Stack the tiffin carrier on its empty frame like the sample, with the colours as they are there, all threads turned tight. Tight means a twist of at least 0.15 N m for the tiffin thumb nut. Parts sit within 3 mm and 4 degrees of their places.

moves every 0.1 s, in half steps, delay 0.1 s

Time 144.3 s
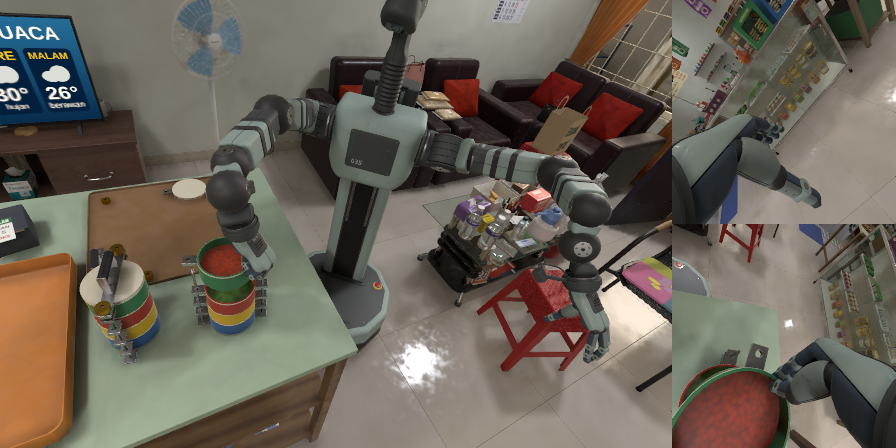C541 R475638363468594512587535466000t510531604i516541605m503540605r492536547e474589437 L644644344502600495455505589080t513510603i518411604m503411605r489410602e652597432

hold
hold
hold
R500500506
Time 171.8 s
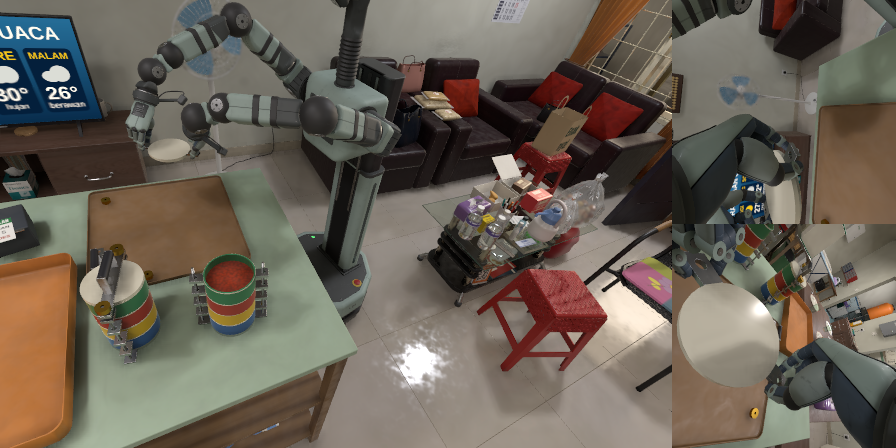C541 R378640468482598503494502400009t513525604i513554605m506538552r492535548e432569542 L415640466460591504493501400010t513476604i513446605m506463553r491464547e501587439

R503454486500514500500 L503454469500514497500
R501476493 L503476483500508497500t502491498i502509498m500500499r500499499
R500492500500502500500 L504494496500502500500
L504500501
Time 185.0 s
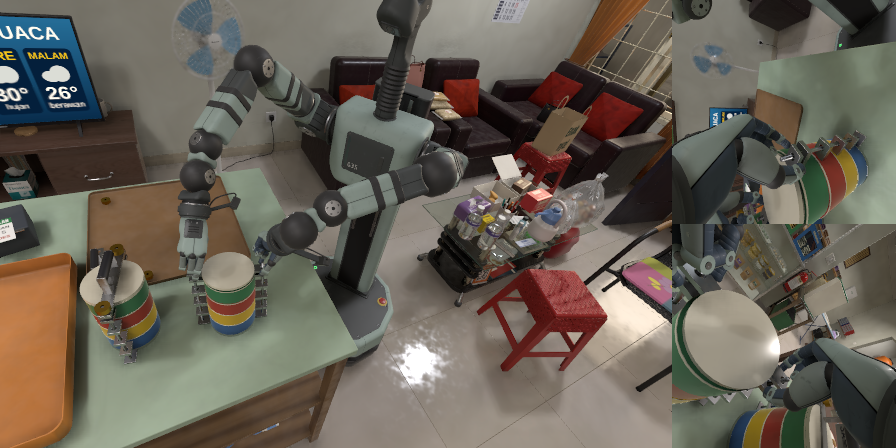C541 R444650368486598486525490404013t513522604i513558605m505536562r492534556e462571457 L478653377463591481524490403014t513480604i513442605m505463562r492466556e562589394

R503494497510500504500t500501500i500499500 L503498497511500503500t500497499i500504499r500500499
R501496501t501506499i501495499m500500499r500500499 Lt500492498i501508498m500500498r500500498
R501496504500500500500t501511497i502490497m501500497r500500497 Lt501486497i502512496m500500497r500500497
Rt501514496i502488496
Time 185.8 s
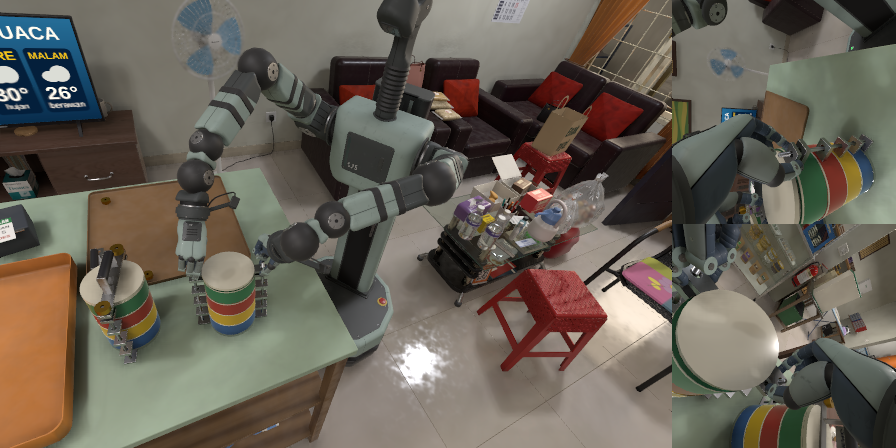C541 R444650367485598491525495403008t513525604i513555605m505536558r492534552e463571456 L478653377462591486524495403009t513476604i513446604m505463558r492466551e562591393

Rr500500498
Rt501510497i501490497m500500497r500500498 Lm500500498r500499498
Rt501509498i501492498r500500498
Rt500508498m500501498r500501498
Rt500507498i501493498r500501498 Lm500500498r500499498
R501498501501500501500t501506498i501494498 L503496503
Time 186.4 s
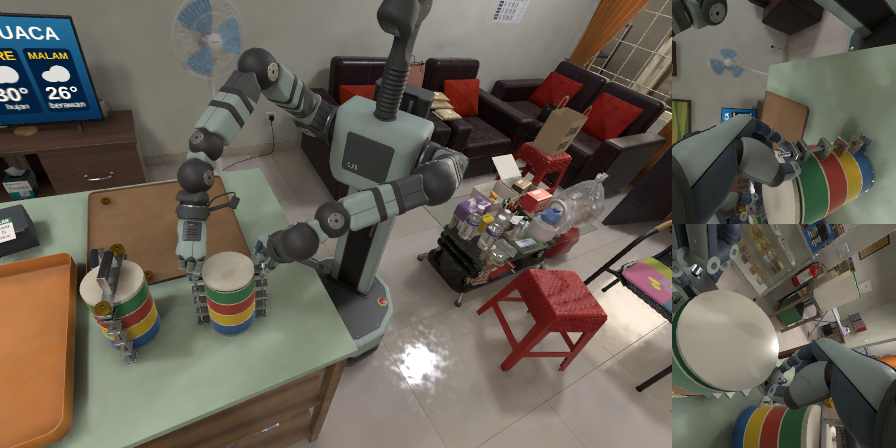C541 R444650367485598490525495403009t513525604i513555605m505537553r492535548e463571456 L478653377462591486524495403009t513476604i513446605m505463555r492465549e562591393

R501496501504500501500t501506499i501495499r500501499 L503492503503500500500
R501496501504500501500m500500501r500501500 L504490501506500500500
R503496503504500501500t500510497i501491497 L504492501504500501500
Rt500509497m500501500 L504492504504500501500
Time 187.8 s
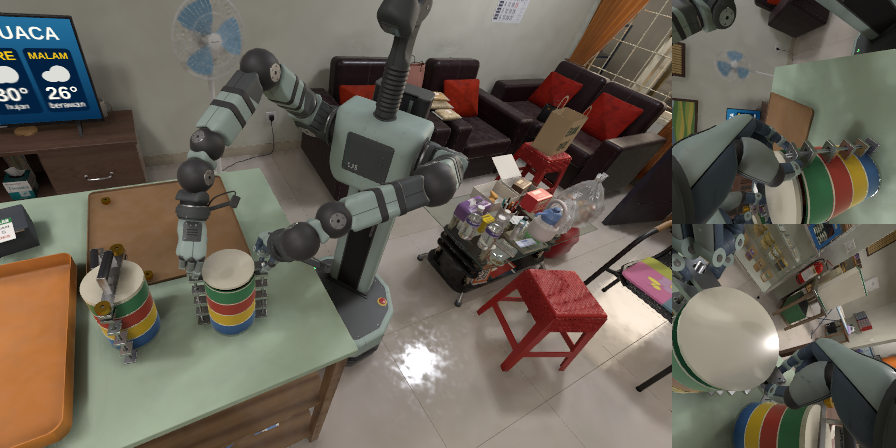C541 R444650368483598494525499403009t513524604i513555605m506537555r492535549e465571455 L479651377462592489524499403009t513476604i513446605m505463553r492465547e562591393

R501504504t500506499i501494499 L503504503
R503504503t500508498i501492498m500501500r500500499 L503506503
R501502501t500509498i501491498m500501498 L503504503
R501502501t500508498i501493498r500500498 L503504503
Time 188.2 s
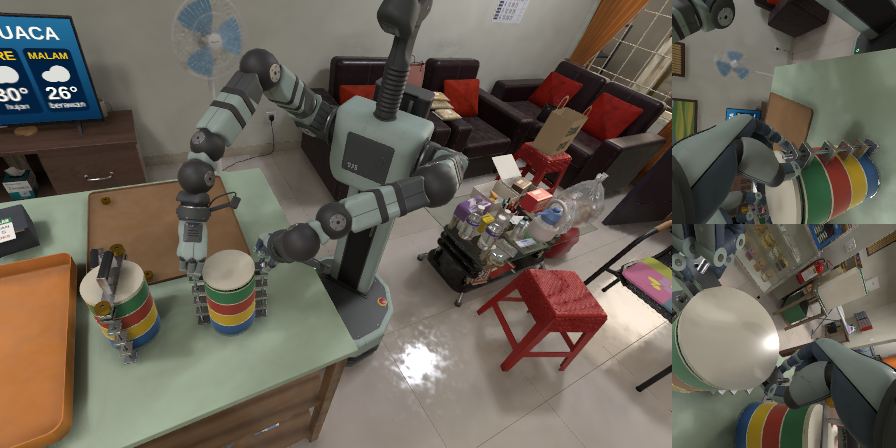C541 R444651368483598494525499403009t513524604i513555605m506537556r492535550e464572455 L479652378462592489524499403009t513476604i513447605m505463553r492465547e562592393

Rt500507498m500500498r500501498
Rt500506499i501494499r500501499
Rt500505499i500495499m500500501
Rm500500501r500500501
Rr500499501
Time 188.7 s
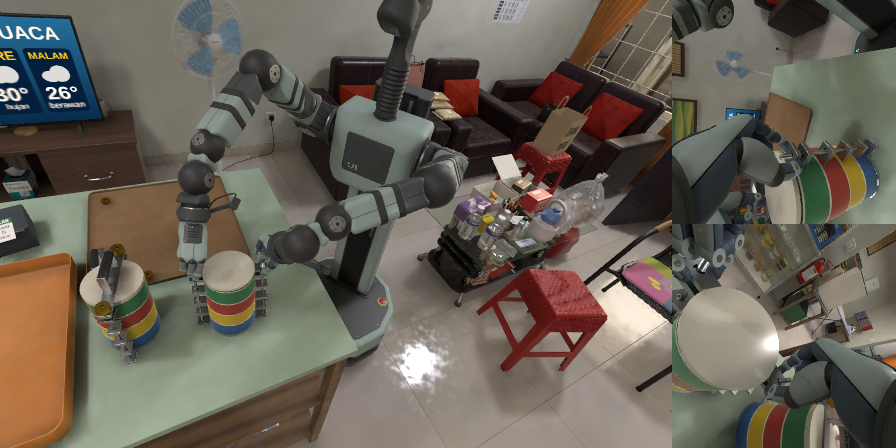C541 R444651368483598494525499403009t513524605i513555605m506537555r492536548e464572455 L479653378462592489524499403009t513476604i513447605m505463553r492465547e562592393

Rt500503499i501497499m500500501r500499502
Rm500500502r500499502
Rt500502500i501498500m500500503r500499502
R503500503t500505499i500495499
Rt501509498i501491498m499500500r500501500 L504500501
R501502501t500507498i500492498m500500498r500501498 L504502501
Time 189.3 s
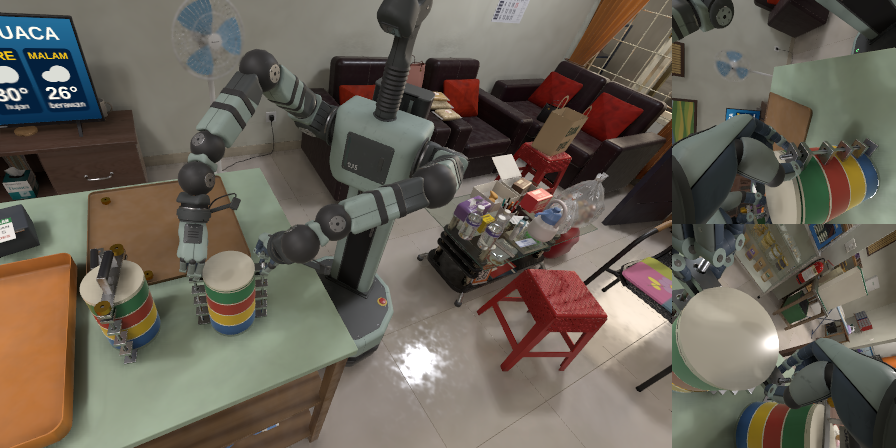C541 R444652368483598494525499403009t513524605i513555605m505537558r492534551e464572455 L479653378462592489524499403009t513476604i513447605m505463553r492465547e562592393

R503502500t500506499i501494499 L501504501
Rt500504499i501496499r500500499 L501502501
R501500501t500503499i501497499m500500501r500500501
Ri500497499m500500502r500499502
Rt500502500r500499502
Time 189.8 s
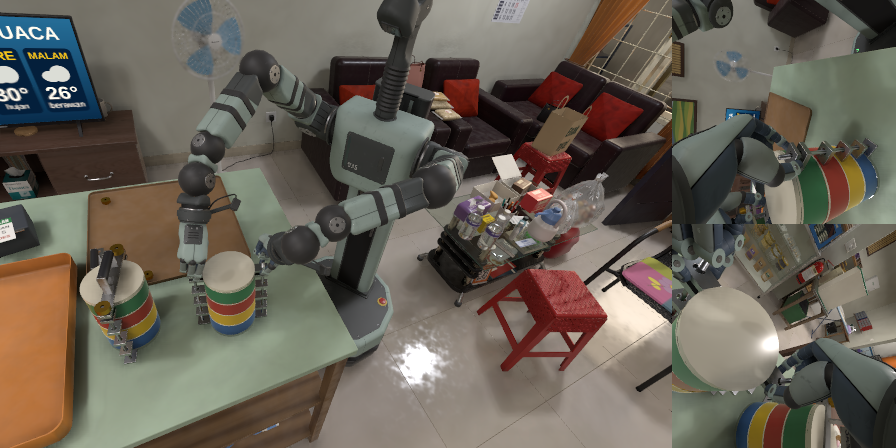C541 R444652368483598494525499403009t513524605i513555605m506537556r492535550e464572455 L479653378462592489524499403009t513476604i513447605m505463553r492465547e562592393

Rt500505499i500494499m500500502
Rt501508498i501492498m500500499r500501499
Rm500500498
Rt500506499i501494499r500501498
Rt500505499i501495499r500500499
R500500503
Rt500504499i500496499m500500501r500500501
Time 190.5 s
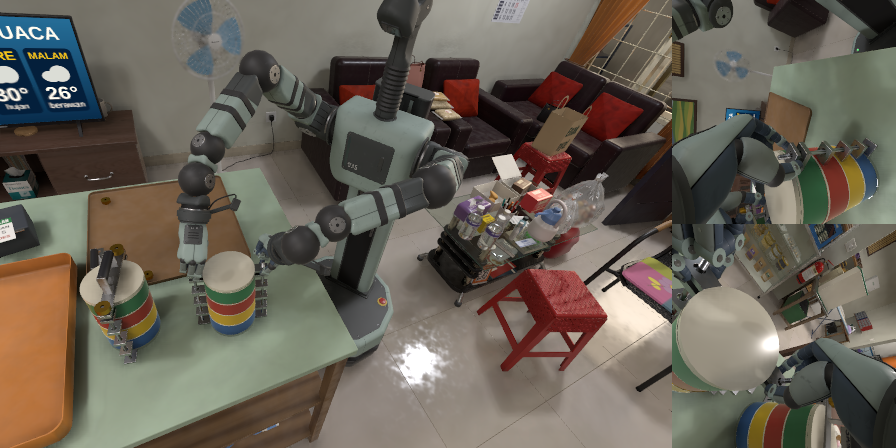C541 R444652368483598494525499403009t513524605i513555605m506537556r492535550e464572455 L479653378462592489524499403009t513476604i513447605m505463553r492465547e562592393

Rt500503499i500497499m500500502r500499502
Ri500498499
Rt500502500m500500502r500499502
Rr500500501 Lt501491498i501508498m500499500r500499500
Rt500501500i500499500m500500499r500501500 L503500503500498500500t500497499i500503499m500499500r500499500
R501500501500498500500t500500499i500500501m500500499r500500499 Lt500501500i500499500m500501500r500501500
Rt500499499i500501500r500500499 Lm500501500r500501500
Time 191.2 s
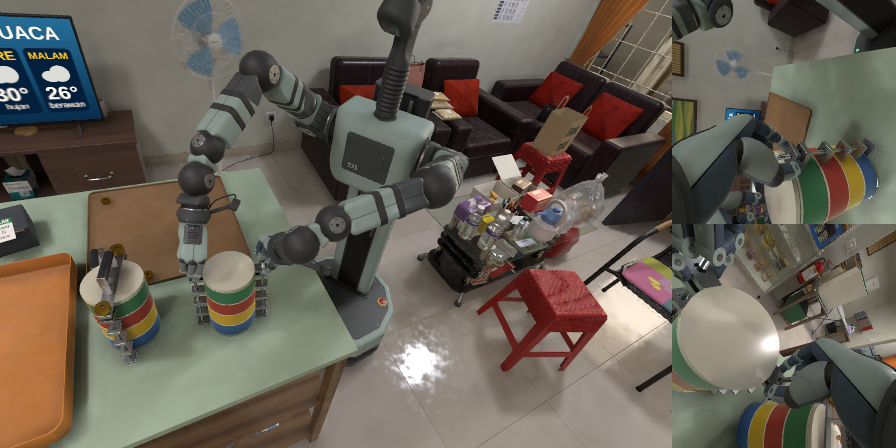C541 R444652368483598494525499403010t513524605i513556605m506537558r492535552e464572455 L479653378462592489525499403010t512477604i513446605m505462553r492464547e562592392

R501498501500500500500t500499500 Lt500501500i500499500
Rt500498500i500501499 Li500499500
Rt500497500i500503500 Lt500503500i500497500
Rt500493500i500507500m500500501r500500501 L503496500t500507500i500493500m500500503r500501502
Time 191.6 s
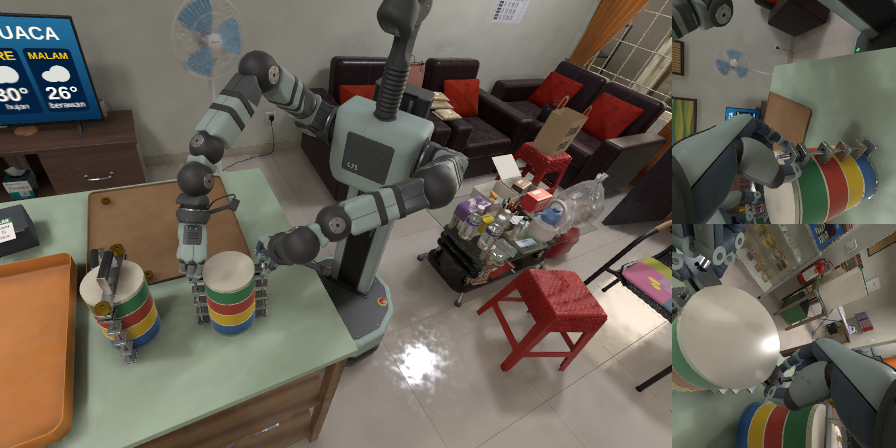C541 R444652368484598494526499403012t512522604i513557605m506537558r492534551e464572455 L479653378462592489525499403012t512478604i513444605m505463553r492465547e562592392

R504494501t500492500i500508500m500500503r500500503 L503492500t500508500i500492500m500500505r500501504
R504482501500502500500m499500504 L503474503m500500505r500501505
R503468503r500500503 L506452503i500496501m500500505r500501505
R503456503 L520432495503490500500m500500504r500500504
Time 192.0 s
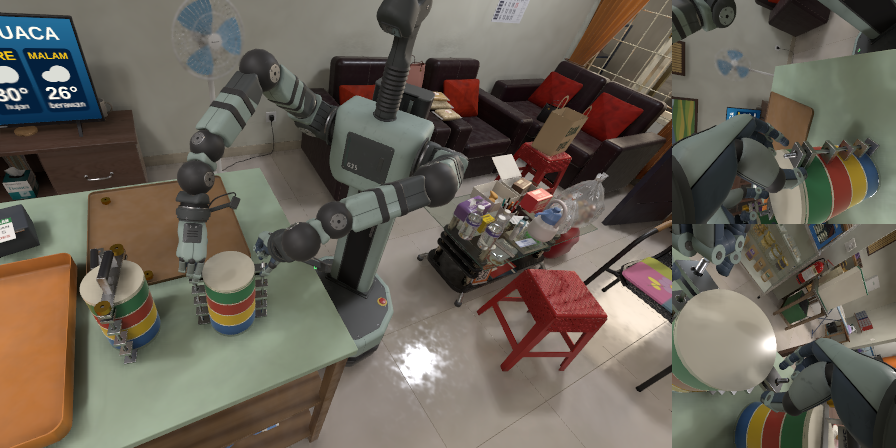C541 R444649368484598495525499403024t512514604i513565605m505537561r492534554e465571456 L479648377462592489525499403024t512486604i513436605m505464559r492466552e563590393

R501452501m500500501 L537426486508476500500i500499500m500500503r500500503
R503458500 L561446477511462500500m500500502
R504470501 L577470467516450499500
R503482500 L582480464516446499500e602502478
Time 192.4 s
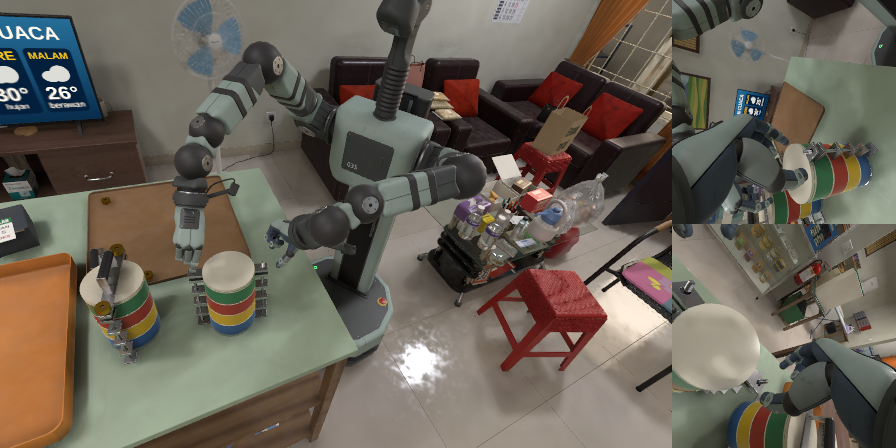C541 R444641368484599494525499403025t512514604i513566605m505537562r492534555e466568458 L489637373465593487546505411025t512487604i513435605m505464562r492466555e574584392

L582482464516446499500
L581482466516444499500
L581480466517444500500
L581480466517446503500
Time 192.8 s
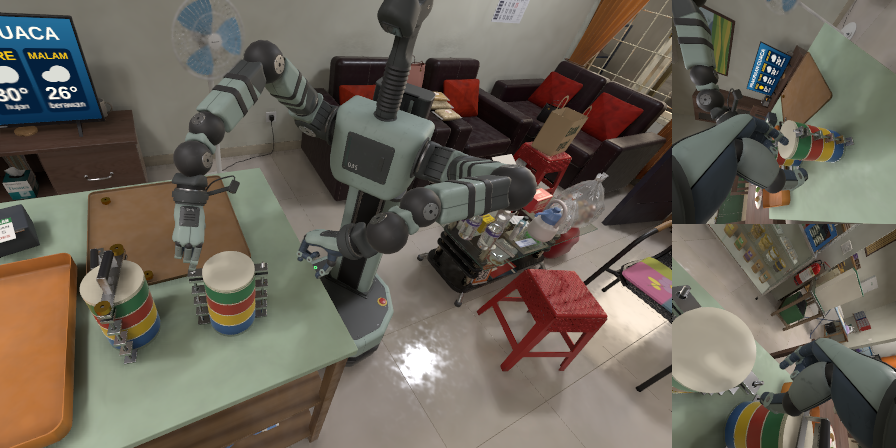C541 R444639368484598495525499403025t512514604i513566605m505537562r492534555e466568458 L507633364472595485579514440025t512487604i513435605m505464562r492466555e598584389

L582482464516446504500
L584482463516444504500
L582482464514444506500
L581482466511446509500e573526523
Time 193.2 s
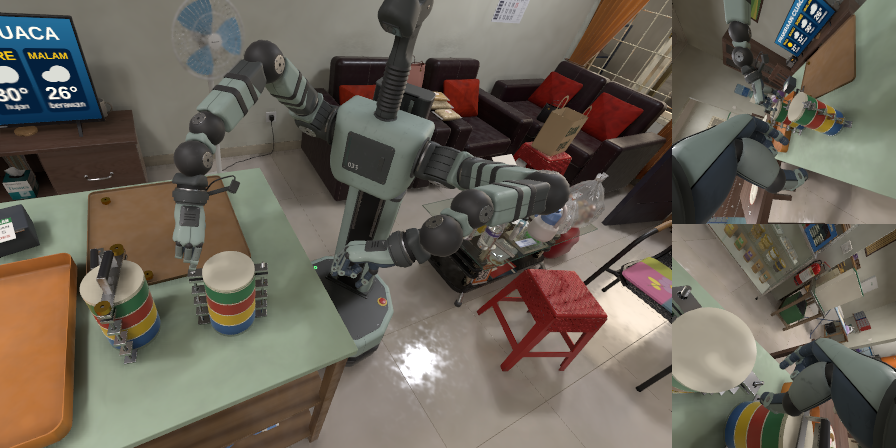C541 R445639368484598495525499403025t512514604i513566605m505537562r492534555e466568458 L528629355475596485596523486025t512487604i513435605m505464562r492466555e623588394

L581482466513446510500e568530526
L581482466511444511500e562528529
L580482467511444511500
L577482467510448510500
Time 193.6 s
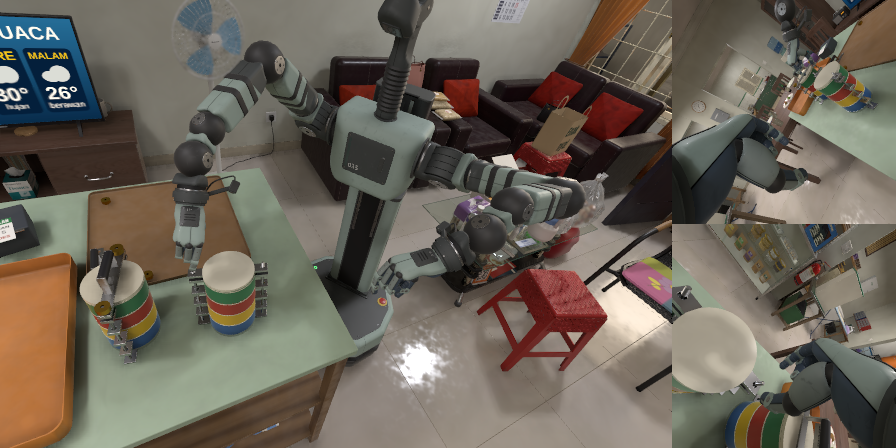C541 R445639368484598495525499403025t512514604i513566605m505537562r492534555e466568458 L544625347474595482592530524025t512487604i513435605m505464562r492466555e635593399

L571484470508450511500
L557488475507460510500
L541490485506472506500
L521494493501486501500
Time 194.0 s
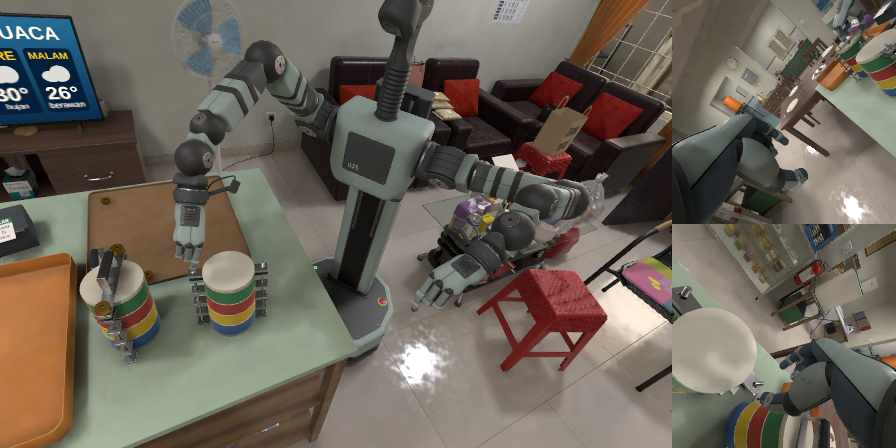C541 R445639368483598495525499403025t512514604i513566605m505537562r492534555e466568458 L560622340472594479574534557025t512487604i513435605m505464562r492466555e644598405

hold
hold
hold
L499498504500500500500
hold
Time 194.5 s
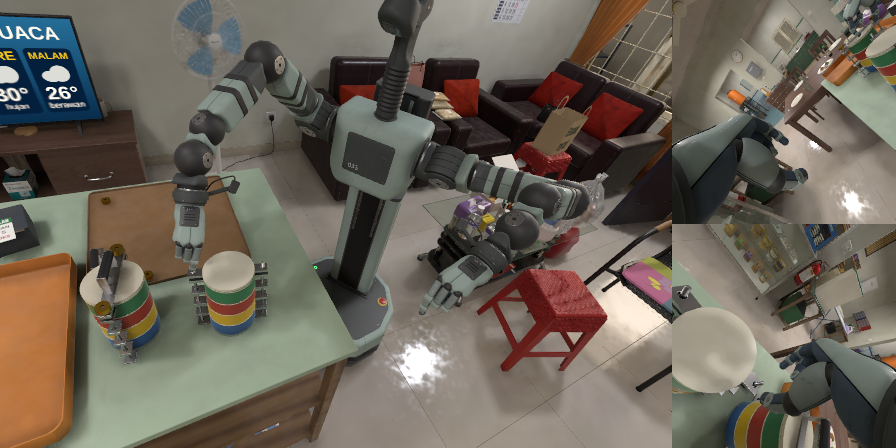C541 R445639368483598495525499403025t512514604i513566605m505537562r492534555e466568458 L560622340473594479573534559025t512487604i513435605m505464562r492466555e645598406

R499498504
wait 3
B499499504
B498498515
B495496531
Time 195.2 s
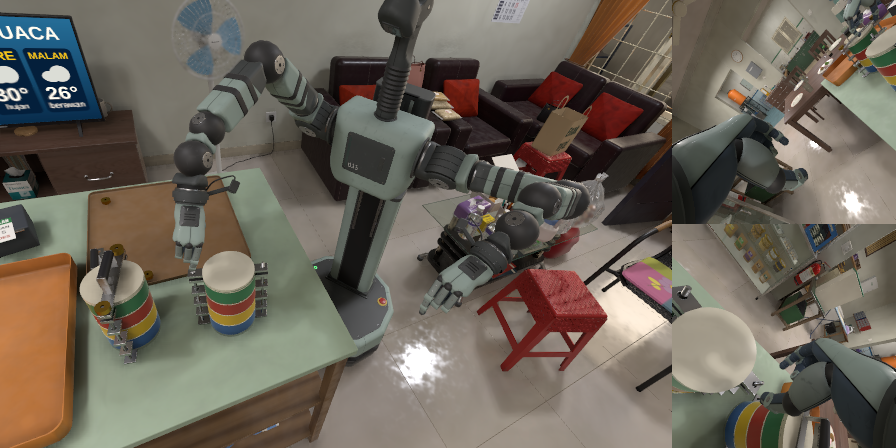C541 R445639367484598494526499403025t512514604i513566605m505537562r492534555e466568457 L561622340473594479573534559025t512487604i513435605m505464562r492466555e646598408

B493494546
B491492557
B490491564
B489490567
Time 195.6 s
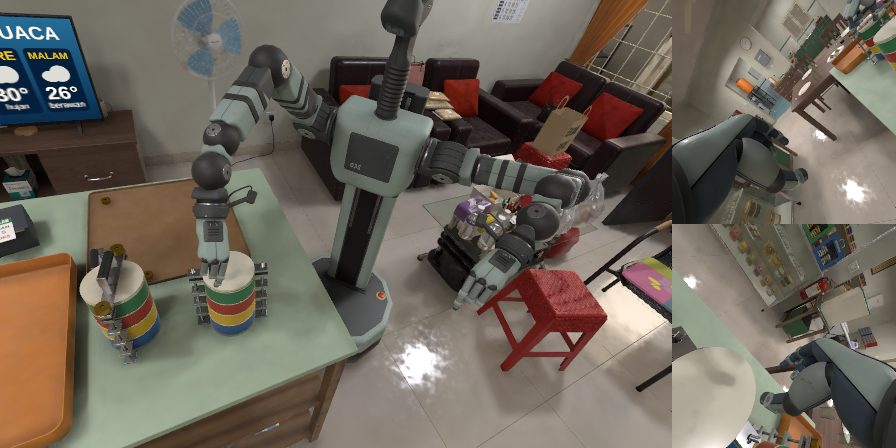C541 R465639357484598492540499408025t512514604i513566605m505537562r492534555e473568448 L584622347477594475563534570025t512487604i513435605m505464562r492466555e658598430

B489490566
B490491561
B492493551
B495495538
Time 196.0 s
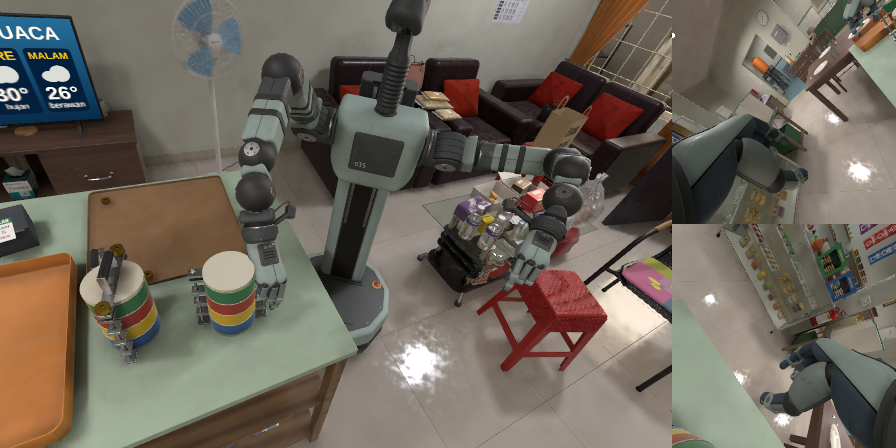C541 R491639348486598489557499418025t512514604i513566605m505537562r492534555e481568439 L610622362482594470548535581025t512487604i513435605m505464562r492466555e666598456

B497497523
hold
L497498500
hold
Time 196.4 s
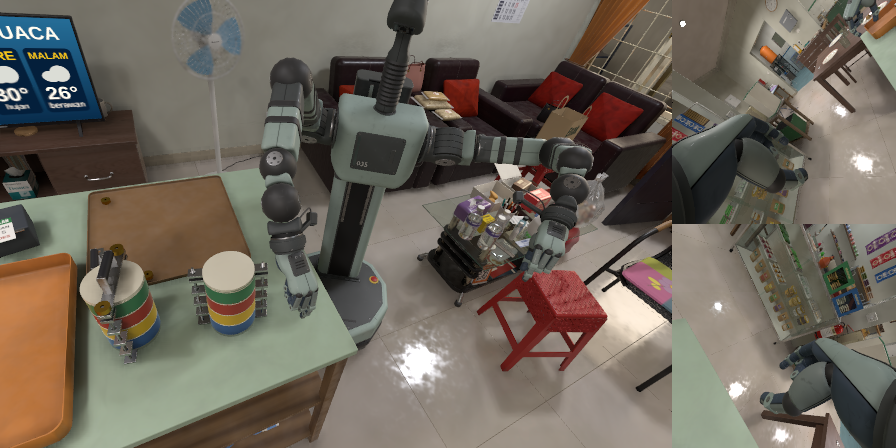C541 R500639346487598488562499421025t512514604i513566605m505537562r492534555e483568437 L617622367484594470543534583025t512487604i513435605m505464562r492466555e667598461

hold
hold
R477498520499500501500t500497500i500502500
R453500535497502503500t500493500i500506500
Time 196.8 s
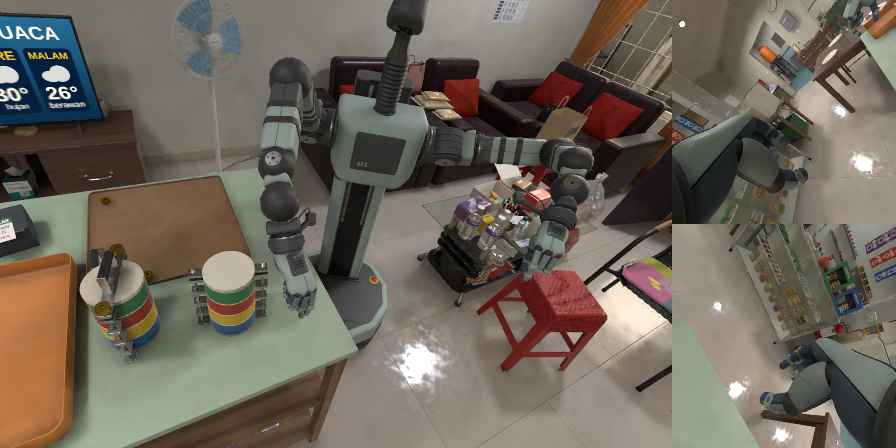C541 R500639346487598488562499421025t512514604i513566605m505537562r492534555e483568437 L617622367484594470544534583025t512487604i513435605m505464562r492466555e667598461

R430498549497504503500t500490500i500509500
R416498557497504506500t500489500i500511500
R410498563497504506500t500489500i500511500 L497498503
R410500566497504506500t500489500i500509500
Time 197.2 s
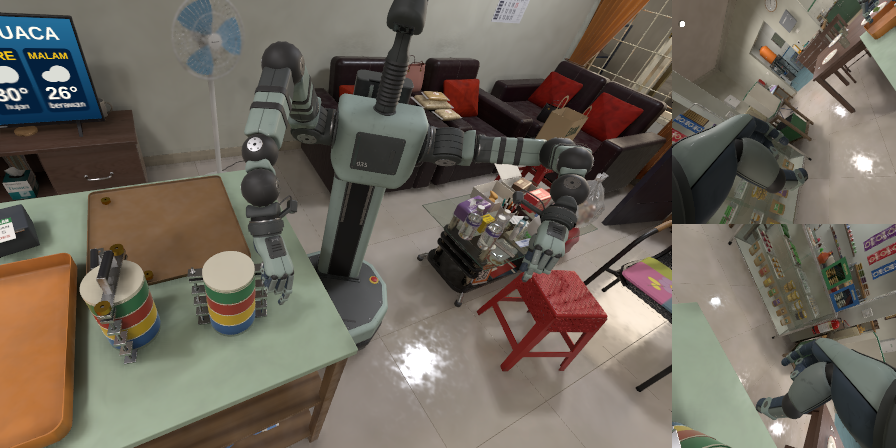C541 R483639357483598486560499420041t512503604i513577605m505537562r492534555e475561448 L617622367484594470544534583025t512487604i513435605m505464562r492466555e667598461

R409500564497504506500t500489499i500510499
R409500561496504507500i500507499
R407504560496504507500
R405506557497504506500
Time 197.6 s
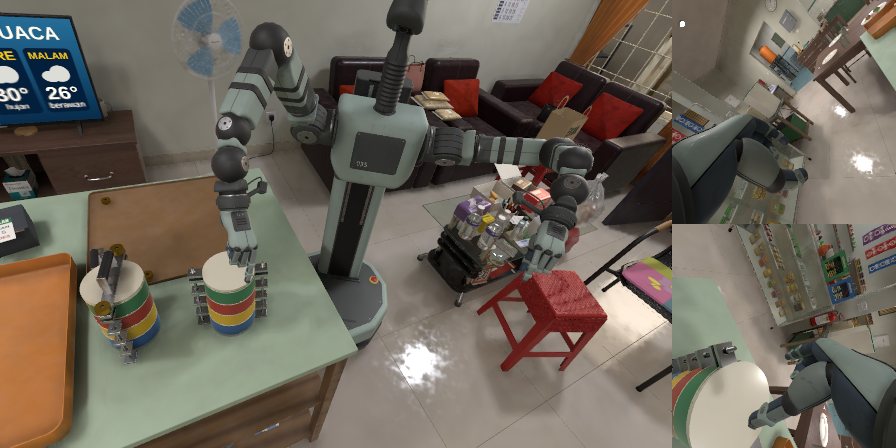C541 R465639369479596484558499418059t512491604i512588604m505537562r492534555e468557456 L617622367484594470543534583025t512487604i513435605m505464562r492466555e667598461

R403510553497504506500
R403514547496504507500
R402518543496504507500
R402522540497504506500
